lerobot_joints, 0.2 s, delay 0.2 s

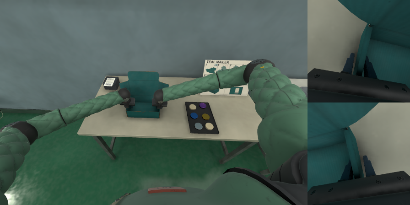R joints 78 42 -113 107 48 -64 96, 732 -191 804, 32 -9 -94, -25 -97 0, 26. L joints 57 31 -83 97 44 -71 54, 790 42 806, 33 -8 -94, -25 -97 -1, 26. Torso joints 796. Base. Head -12 48. Camera 142 -18 1553, 65 -14 -75, -21 -98 0
{"right_j1.pos": 77.7, "right_j2.pos": 42.0, "right_j3.pos": -113.2, "right_j4.pos": 107.0, "right_j5.pos": 47.8, "right_j6.pos": -63.9, "right_j7.pos": 96.2, "right_grip.pos": 24, "left_j1.pos": 56.8, "left_j2.pos": 31.4, "left_j3.pos": -82.6, "left_j4.pos": 96.5, "left_j5.pos": 44.2, "left_j6.pos": -71.1, "left_j7.pos": 54.5, "left_grip.pos": 23, "t1.pos": 796.2, "forward.pos": 0.0, "left.pos": 0.0, "turn_left.pos": 0.0, "pan.pos": -12.1, "tilt.pos": 48.0}

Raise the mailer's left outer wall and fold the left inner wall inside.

{"right_j1.pos": 80.6, "right_j2.pos": 43.9, "right_j3.pos": -112.2, "right_j4.pos": 111.9, "right_j5.pos": 49.5, "right_j6.pos": -67.2, "right_j7.pos": 96.5, "right_grip.pos": 24, "left_j1.pos": 58.4, "left_j2.pos": 33.3, "left_j3.pos": -81.1, "left_j4.pos": 101.5, "left_j5.pos": 45.7, "left_j6.pos": -74.5, "left_j7.pos": 55.4, "left_grip.pos": 23, "t1.pos": 796.4, "forward.pos": 0.1, "left.pos": 0.0, "turn_left.pos": 0.0, "pan.pos": -12.1, "tilt.pos": 48.0}
